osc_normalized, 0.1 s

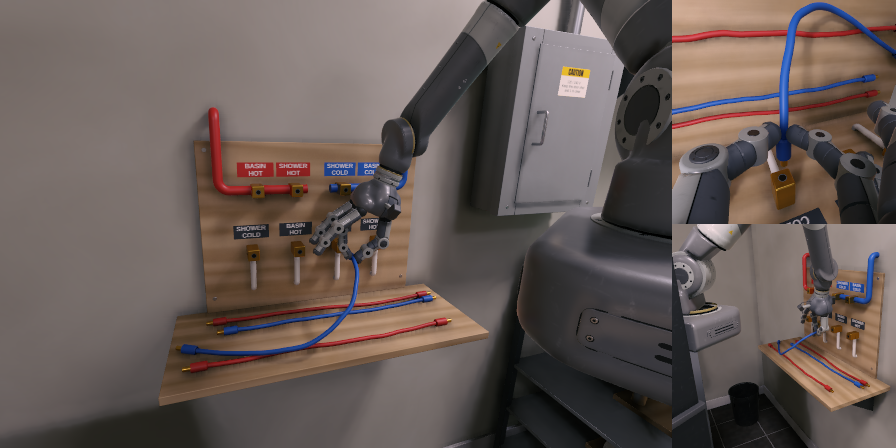R 560 -144 176, 27 23 -94, 54 77 34, 4, tips 0 -15 175, 30 91 177, 0 12 177, -30 92 177. Camera 111 442 435, 63 -73 -25, -75 -66 3

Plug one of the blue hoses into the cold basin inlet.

[0.021, -0.019, 0.005, 0.000, -0.014, 0.001, 1.00, 0.000, 0.000, 0.000, 0.000, 0.000, 0.000, 0.000, 0.000, 0.000, 0.000, 0.000, 0.000]
